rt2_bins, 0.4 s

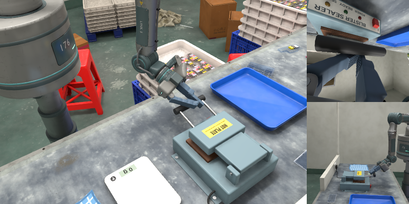R 641 -54 149, 81 -32 -49, 46 87 19, 0. Camera 663 -768 762, -19 74 -64, 98 20 -6

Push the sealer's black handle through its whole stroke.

0 132 126 148 136 136 128 255
